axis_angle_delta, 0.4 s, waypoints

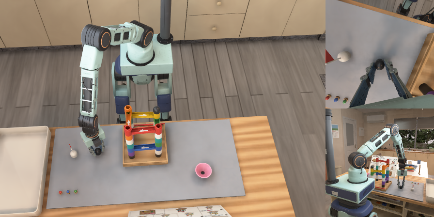R 471 -233 39, 0 -1 -100, -50 87 0, 31. Base. Camera 1231 16 1541, -55 5 -83, 7 100 1

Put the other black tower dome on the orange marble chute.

position: -1.1 2.1 14.8; rotation: -0.57 0.77 0.27 0.1; gripper: 0.0
base: 0.0 0.0 0.0
